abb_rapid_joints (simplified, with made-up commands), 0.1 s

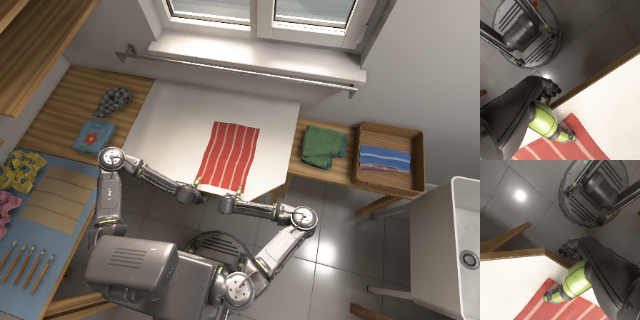R joints 75 35 -99 126 54 -84 -84, 397 -106 771, 79 0 -61, -61 2 -79, 83, tips 15 -4 124, 21 94 126, 4 94 125, -13 95 121, -28 96 107. L joints 96 26 -120 125 63 -68 -73, 394 96 773, 79 0 -62, 62 0 79, 82, tips 15 3 124, 21 -94 126, 4 -94 126, -12 -95 121, -28 -95 107. Torso joints 327. Base. Camera 144 -255 1887, 36 16 -92, 25 -97 -7
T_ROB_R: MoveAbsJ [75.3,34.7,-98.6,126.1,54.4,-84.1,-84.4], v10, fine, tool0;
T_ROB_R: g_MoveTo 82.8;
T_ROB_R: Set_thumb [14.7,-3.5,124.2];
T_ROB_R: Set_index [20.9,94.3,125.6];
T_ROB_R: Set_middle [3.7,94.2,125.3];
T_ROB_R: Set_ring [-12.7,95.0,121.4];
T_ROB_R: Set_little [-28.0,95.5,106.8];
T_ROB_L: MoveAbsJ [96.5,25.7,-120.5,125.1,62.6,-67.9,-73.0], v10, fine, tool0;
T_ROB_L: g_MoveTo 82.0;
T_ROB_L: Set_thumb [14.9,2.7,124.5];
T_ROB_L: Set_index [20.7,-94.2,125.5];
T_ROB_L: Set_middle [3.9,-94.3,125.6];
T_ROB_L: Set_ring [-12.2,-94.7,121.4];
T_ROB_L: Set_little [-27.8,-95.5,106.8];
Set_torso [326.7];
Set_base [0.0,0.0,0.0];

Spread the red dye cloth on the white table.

T_ROB_R: MoveAbsJ [75.0,34.8,-98.9,127.4,53.9,-84.8,-83.3], v60, fine, tool0;
T_ROB_R: g_MoveTo 67.8;
T_ROB_R: Set_thumb [14.8,1.7,125.2];
T_ROB_R: Set_index [20.8,94.5,125.6];
T_ROB_R: Set_middle [3.8,94.4,125.3];
T_ROB_R: Set_little [-27.6,95.3,106.3];
T_ROB_L: MoveAbsJ [96.3,25.6,-120.5,126.2,62.1,-68.4,-71.8], v50, fine, tool0;
T_ROB_L: g_MoveTo 78.3;
T_ROB_L: Set_thumb [14.9,-1.4,125.0];
T_ROB_L: Set_index [20.6,-94.4,125.5];
T_ROB_L: Set_middle [3.9,-94.5,125.6];
T_ROB_L: Set_ring [-12.2,-94.9,121.3];
T_ROB_L: Set_little [-27.5,-95.2,106.3];
